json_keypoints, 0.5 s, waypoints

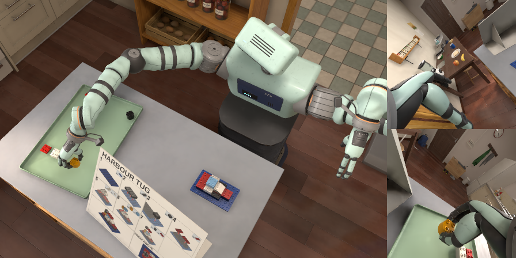R 716 -436 108, 1 -1 -100, 95 -33 1, 26, tips 13 19 104, 17 58 105, 3 58 105. L 370 330 335, 0 0 -100, -97 -26 0, 81, tips 13 10 103, 18 -89 104, 3 -90 105. Base. Camera 945 186 1199, -44 -26 -86, -52 86 0
{"right": {"points": [714.8, -434.9, 228.5, 693.9, -428.1, 108.3, 737.1, -443.0, 108.7], "thumb": [12.5, 19.4, 104.0], "index": [17.3, 57.6, 104.9], "middle": [3.1, 57.8, 104.9]}, "left": {"points": [370.6, 330.4, 455.4, 321.7, 317.1, 335.6, 418.9, 343.1, 335.3], "thumb": [12.8, 10.3, 103.3], "index": [17.8, -89.0, 104.3], "middle": [3.5, -89.5, 105.2]}, "base": [0.0, 0.0, 0.000]}

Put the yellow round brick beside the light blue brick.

{"right": {"points": [610.1, -368.4, 231.2, 595.5, -364.5, 111.2, 624.8, -373.5, 111.3], "thumb": [13.6, 32.4, 101.0], "index": [17.0, 50.1, 103.1], "middle": [4.1, 53.8, 103.9]}, "left": {"points": [370.3, 329.5, 455.8, 321.5, 316.3, 335.9, 418.7, 342.3, 335.7], "thumb": [12.7, 10.3, 103.3]}, "base": [0.1, 0.2, 0.000]}
